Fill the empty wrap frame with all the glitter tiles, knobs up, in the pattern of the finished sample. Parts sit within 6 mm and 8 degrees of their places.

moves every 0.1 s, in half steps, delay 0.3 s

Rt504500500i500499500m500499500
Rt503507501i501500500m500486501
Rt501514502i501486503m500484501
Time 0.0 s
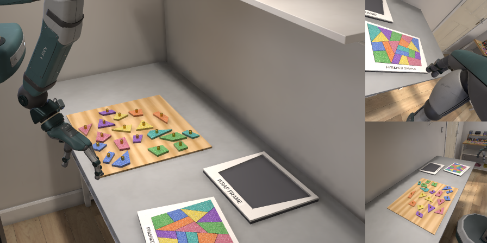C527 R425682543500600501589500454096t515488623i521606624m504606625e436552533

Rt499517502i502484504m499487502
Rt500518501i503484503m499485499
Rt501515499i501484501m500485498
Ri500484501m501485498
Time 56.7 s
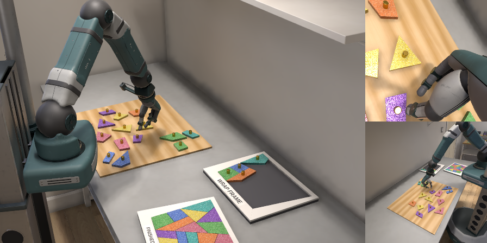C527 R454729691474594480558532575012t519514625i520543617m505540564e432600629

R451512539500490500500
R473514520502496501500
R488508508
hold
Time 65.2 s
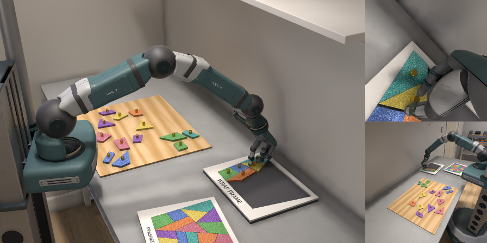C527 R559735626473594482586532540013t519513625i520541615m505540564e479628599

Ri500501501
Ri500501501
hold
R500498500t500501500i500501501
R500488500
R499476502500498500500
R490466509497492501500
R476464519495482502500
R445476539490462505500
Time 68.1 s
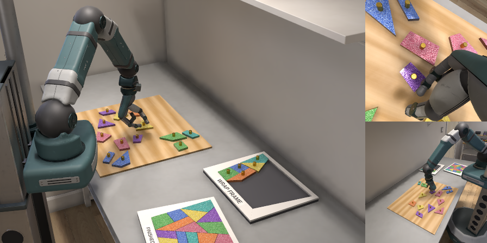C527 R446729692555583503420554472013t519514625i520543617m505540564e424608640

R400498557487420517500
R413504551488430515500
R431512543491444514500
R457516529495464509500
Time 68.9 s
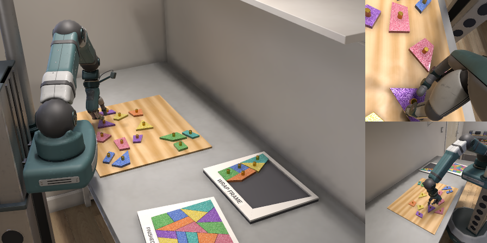C527 R408731713519594529476533409013t519514625i520543617m505540564e403621652

hold
R499506502
R499512502
R499516502
R500518500
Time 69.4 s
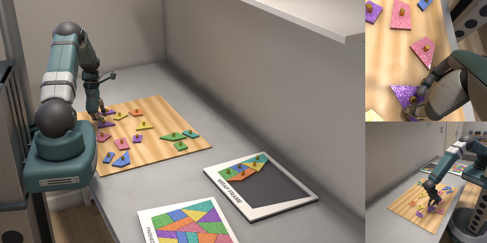C527 R407732713518594529477532408013t519514625i520543617m505540564e402623653

R500516500
R500510500
hold
hold
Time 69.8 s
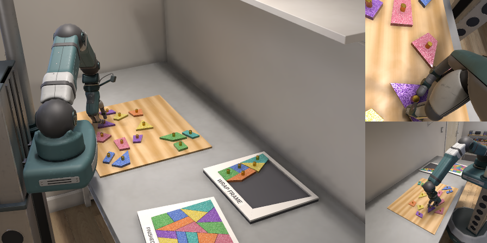C527 R407736714518594529477532408013t519514625i520543617m505540564e402625654

R501500498
hold
Rt501508500i500499499
Rt500508500
Rt500508500i500499499
Rt500509499i500499499
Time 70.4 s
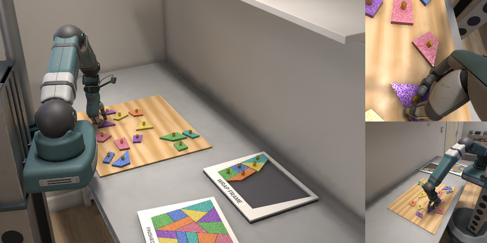C527 R407736714518594529477532408013t519514625i520543617m505540564e402626654

Rt500510499i500498499
Rt501510499i500497498
Rt502510498i500495497
hold
Rt502510498
hold
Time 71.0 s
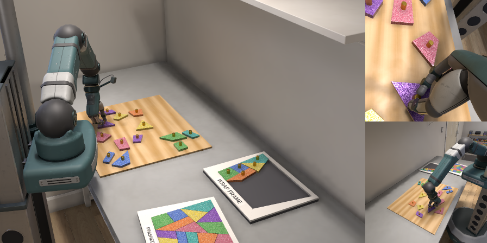C527 R407736714518594529477533408005t519522625i520543617m505540564e402626654

hold
R505486498501504498500
R514470492501510496500
R534452478505526493500
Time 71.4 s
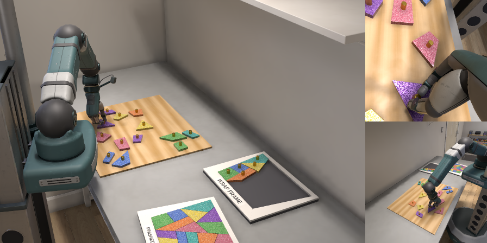C527 R407736714518594529477532408004t520522625i519543617m505540564e402626654

R555444467506544489500
R576454456510564485500
R592474449511578483500
R599492445511584483500
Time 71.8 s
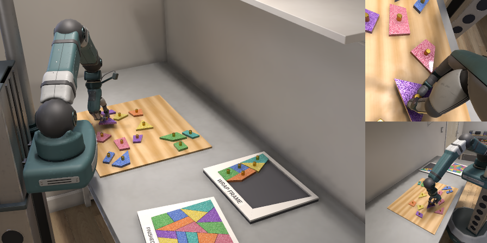C527 R412729711525593528466535413004t521522625i519543617m505540564e404621651

R603500447510586485500
R604502449510590485500
R606502450510592485500
R611502449509592486500
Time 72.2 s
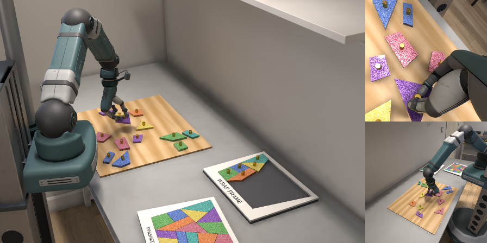C527 R433725699548587514431547446004t521523625i519543617m505540564e413610644

R612500450509594488500
R615500449510596489500
R619500448510596489500
R623498445510596489500
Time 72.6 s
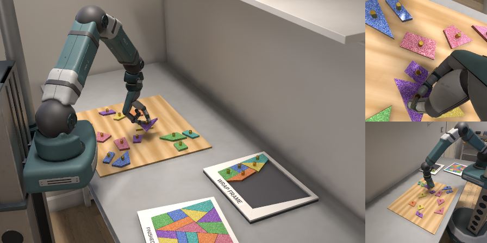C527 R456725687556581484418557502004t521523625i519543617m505540564e426607639

R623498443510598491500
R627498440512598492500
R628498437512598492500
R629498433512598492500
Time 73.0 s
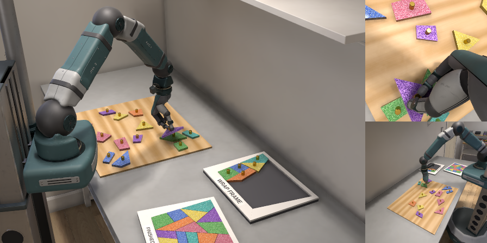C527 R481725675540580454445561558004t521523625i519543617m505540564e440607632

R629496428514596492500
R628496426514594492500
R627496423514594492500
R626496419515594493500
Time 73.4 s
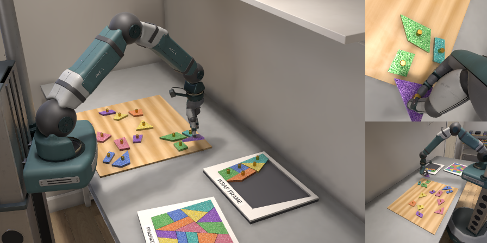C527 R507725661506582444501556583004t521523625i519543617m505540564e454609622

R623498416515592493500
R621498415518590492500
R617498413518588492500
R613500414518584492500
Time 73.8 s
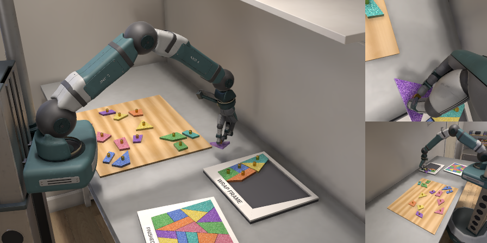C527 R532724645475588460558547567004t521523625i519543617m505540564e466613612

R608506416520580492500
R594524426518570492500
R573540442515556493500
R546540464511536493500
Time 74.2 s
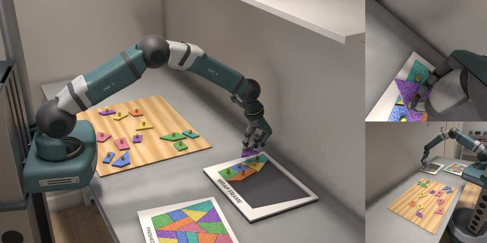C527 R556724629463593492590537524004t521523625i519543617m505540564e475621600

R524530481506518496500
R509514493
hold
R500500500
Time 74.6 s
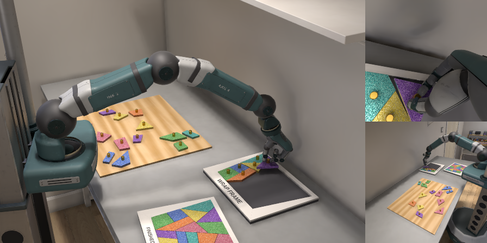C527 R569731619468594514594533494004t521523625i519543617m505540564e482631593

R498500499500500500500
R499500502500498500500t499503500i501498499
R502500505496488500500t499502500i500499499
R503500510494478500500
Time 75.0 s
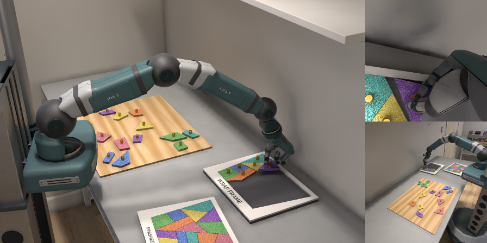C527 R570732619469594514594532493004t521523625i519543617m505540564e482632593

R502504507494482500500t500503500
R499508502t501503500
R500510500
R500508500500500500500
